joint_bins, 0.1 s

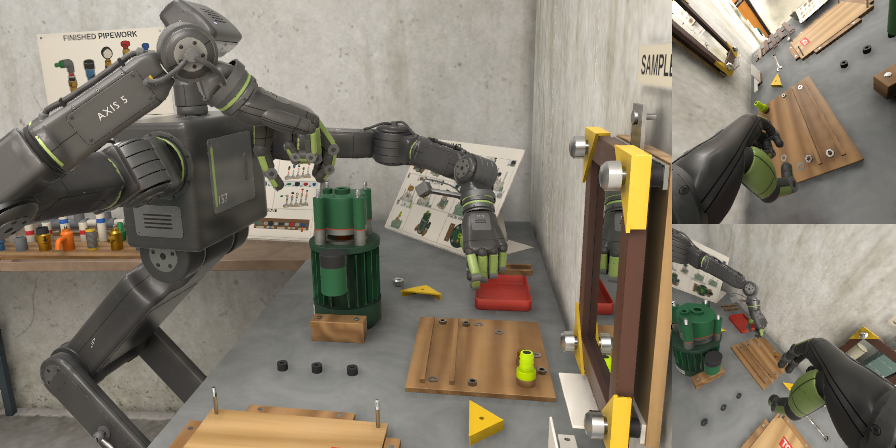R joints 118 84 -82 115 118 -74 6, 374 -283 344, 1 25 -97, 81 56 15, 43, tips 15 18 124, 24 75 125, 6 76 126, -10 40 66, -21 39 60. L joints 85 24 -92 69 109 -53 -37, 570 29 83, -1 0 -100, -27 96 0, 14, tips 17 -26 106, 17 -68 108, 6 -44 74, -10 -40 66, -21 -39 60. Torso joints 324. Base. Camera 723 -1034 487, -36 90 -25, 93 36 -5

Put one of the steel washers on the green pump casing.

128 128 128 128 128 128 128 113 128 128 128 128 128 128 128 128 128 128 128 128 128 128 128 123 125 129 120 128 129 122 38 128 128 128 128 128 128 128 128 128 128 128 128 128 128 128 128 128 128 128
